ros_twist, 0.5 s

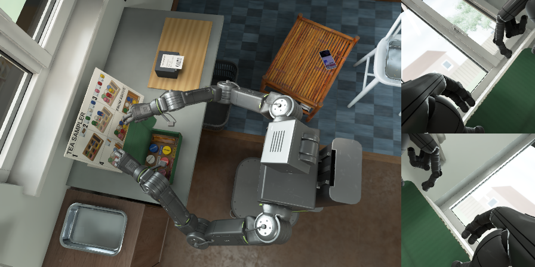R 664 -86 1114, 67 23 -70, 59 40 70, 33, tips 13 17 104, 20 62 105, 5 63 106, -8 34 55, -18 33 50. L 660 61 1113, 68 -20 -70, -61 38 -70, 29, tips 13 -19 104, 20 -60 105, 5 -60 105, -8 -34 55, -18 -33 50. Base. Camera 222 199 2095, 15 -27 -95, -98 -19 -10

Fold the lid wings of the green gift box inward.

right_twist: {linear: {x: 0.001, y: 0.001, z: -0.021}, angular: {x: -0.01, y: -0.01, z: 0.01}}
right_gripper: {position: 0.032}
right_thumb: {thumb_x: 0.000, thumb_y: -0.008, thumb_z: 0.000}
right_index: {index_x: 0.000, index_y: 0.004, index_z: 0.001}
right_middle: {middle_x: 0.000, middle_y: 0.002, middle_z: -0.002}
right_ring: {ring_x: 0.000, ring_y: 0.000, ring_z: 0.002}
right_little: {little_x: 0.000, little_y: 0.000, little_z: 0.000}
left_twist: {linear: {x: 0.001, y: 0.000, z: -0.021}, angular: {x: 0.00, y: 0.00, z: 0.00}}
left_gripper: {position: 0.033}
left_thumb: {thumb_x: 0.000, thumb_y: 0.000, thumb_z: 0.000}
left_index: {index_x: 0.000, index_y: 0.000, index_z: 0.000}
left_middle: {middle_x: 0.000, middle_y: 0.000, middle_z: 0.000}
left_ring: {ring_x: 0.000, ring_y: 0.000, ring_z: 0.000}
left_little: {little_x: 0.000, little_y: 0.000, little_z: 0.000}
cmd_vel: {linear: {x: 0.000, y: 0.000}, angular: {z: 0.000}}
